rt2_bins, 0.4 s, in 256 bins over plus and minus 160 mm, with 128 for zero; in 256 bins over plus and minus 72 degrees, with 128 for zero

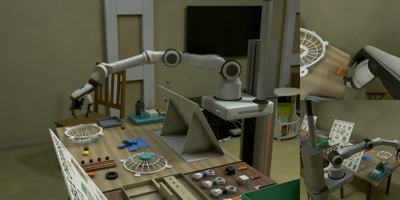R 927 -203 67, 2 -1 -100, 99 -12 2, 29, tips 21 31 176, 21 102 178, 9 62 105, -14 57 94, -30 55 85. Base. Camera 1085 1624 631, -30 -92 -26, -95 31 -1

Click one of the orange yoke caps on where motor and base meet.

0 129 133 123 128 128 128 200 128 128 128 128 128 128 128 128 128 128 128 128 128 128 128 128 128 128
